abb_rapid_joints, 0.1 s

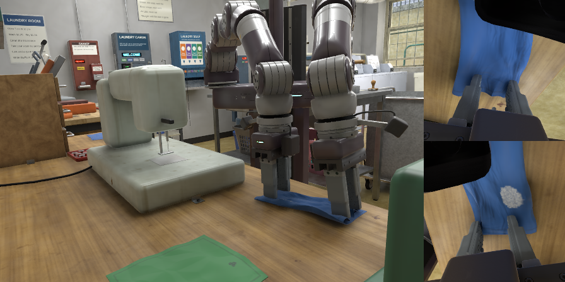R joints -25 65 13 53 1 49 -35, 551 39 794, 1 2 -100, 86 -52 -1, 36. L joints -6 69 8 51 -11 48 -108, 624 162 796, 9 13 -99, -86 52 -1, 36. Torso joints 675. Camera 1152 81 1029, -94 -28 -21, -27 96 -6
T_ROB_R: MoveAbsJ [-24.5,64.8,12.7,52.6,1.3,48.9,-35.3], vmax, fine, tool0;
T_ROB_R: g_MoveTo 35.9;
T_ROB_L: MoveAbsJ [-6.1,68.8,8.4,50.9,-11.1,48.0,-107.7], vmax, fine, tool0;
T_ROB_L: g_MoveTo 35.9;
Set_torso [675.0];

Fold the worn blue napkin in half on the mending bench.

T_ROB_R: MoveAbsJ [-24.5,65.4,12.5,52.3,0.9,50.1,-35.1], vmax, fine, tool0;
T_ROB_L: MoveAbsJ [-6.0,69.0,8.4,50.8,-11.3,47.8,-107.7], vmax, fine, tool0;
T_ROB_L: g_MoveTo 36.1;
